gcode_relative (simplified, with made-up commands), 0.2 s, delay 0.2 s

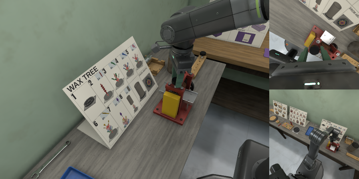R 469 -130 203, 0 0 -100, 62 -79 0, 44. Camera 327 355 626, 42 -59 -69, -84 -54 -5

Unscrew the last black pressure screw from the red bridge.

G91 G1 X0.2 Y0.8 Z-0.8 A0.0 B0.0 C-2.4 S43.8
